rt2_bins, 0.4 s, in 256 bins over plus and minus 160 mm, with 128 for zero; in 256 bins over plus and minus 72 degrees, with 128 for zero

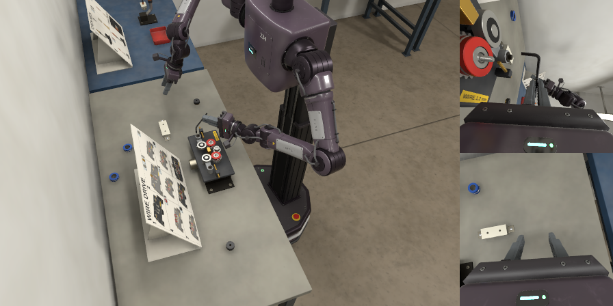R 402 -354 121, 43 -11 -90, -25 -97 0, 51. L 330 -63 146, 58 -82 -5, 3 -5 100, 5. Base. Camera 730 930 1224, -29 -56 -77, -89 46 0

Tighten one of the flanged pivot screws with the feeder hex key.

0 128 128 128 128 128 128 138 143 108 130 130 130 179 255 128 128 128
